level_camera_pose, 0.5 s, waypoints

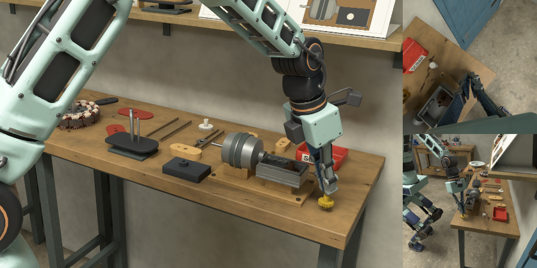R 257 445 796, 33 93 13, 36 0 -93, 5. Base. Camera 511, 1 40 92, 100 -2 0
R564611449533593513536500407005 B500500500

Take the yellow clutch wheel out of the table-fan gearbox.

R564612449533594513536500407019 B501500500
